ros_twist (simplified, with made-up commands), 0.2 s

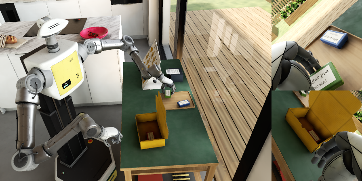R 529 -169 988, 0 0 -100, 50 86 0, 35, tips 14 25 134, 25 76 136, 6 76 135, -11 43 71. L 591 517 871, 0 0 -100, -92 -39 0, 44, tips 14 -20 134, 26 -80 136, 7 -81 136, -11 -45 61. Base. Camera 1064 -772 1967, -40 68 -61, 88 48 -5

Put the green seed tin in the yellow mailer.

right_twist: {linear: {x: 0.000, y: 0.000, z: 0.000}, angular: {x: 0.00, y: 0.00, z: 0.00}}
right_gripper: {position: 0.036}
right_thumb: {thumb_x: 0.000, thumb_y: 0.000, thumb_z: 0.000}
right_index: {index_x: 0.000, index_y: 0.000, index_z: 0.000}
right_middle: {middle_x: 0.000, middle_y: 0.000, middle_z: 0.000}
right_ring: {ring_x: 0.000, ring_y: 0.000, ring_z: 0.000}
left_twist: {linear: {x: -0.045, y: -0.086, z: 0.169}, angular: {x: 0.00, y: -0.01, z: 0.08}}
left_gripper: {position: 0.029}
left_thumb: {thumb_x: 0.000, thumb_y: 0.016, thumb_z: 0.005}
left_index: {index_x: 0.000, index_y: -0.010, index_z: 0.000}
left_middle: {middle_x: -0.001, middle_y: -0.005, middle_z: 0.001}
left_ring: {ring_x: 0.000, ring_y: -0.008, ring_z: -0.004}
cmd_vel: {linear: {x: 0.000, y: 0.000}, angular: {z: 0.00}}
